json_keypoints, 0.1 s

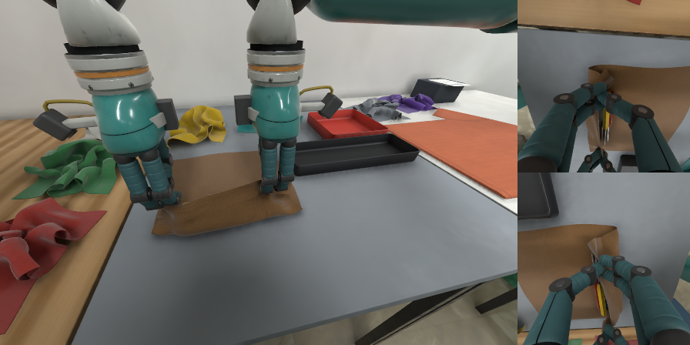R 406 -83 56, -1 0 -100, -100 2 1, 0, tips 0 -8 145, 12 2 147, -12 3 146. L 409 72 56, -1 0 -100, 100 0 -1, 0, tips 0 -1 142, 12 -4 147, -12 0 143. Base. Head -12 38. Camera 193 -18 248, 77 -17 -61, -21 -98 0
{"right": {"points": [406.9, -82.1, 175.6, 415.6, -82.8, 55.5, 395.6, -82.4, 55.7], "thumb": [0.0, -7.7, 145.3], "index": [11.5, 1.9, 146.6], "middle": [-11.5, 3.2, 145.9]}, "left": {"points": [410.1, 72.3, 175.6, 418.5, 72.1, 55.5, 398.5, 72.2, 55.8], "thumb": [0.0, -0.7, 142.2], "index": [11.5, -4.1, 146.6], "middle": [-11.5, -0.3, 142.9]}, "base": [0.0, 0.0, 0.000], "head": [-0.211, 0.661]}

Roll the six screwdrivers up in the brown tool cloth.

{"right": {"points": [414.9, -81.9, 169.6, 423.9, -82.5, 49.5, 403.9, -82.1, 49.7], "thumb": [0.0, 14.5, 132.7], "index": [11.5, -15.8, 137.0], "middle": [-11.5, -13.0, 137.4]}, "left": {"points": [418.1, 72.7, 169.6, 426.8, 72.4, 49.5, 406.8, 72.5, 49.7], "thumb": [0.0, -16.0, 132.4], "index": [11.5, 12.3, 137.5], "middle": [-11.5, 9.3, 137.8]}, "base": [0.0, 0.2, 0.000]}
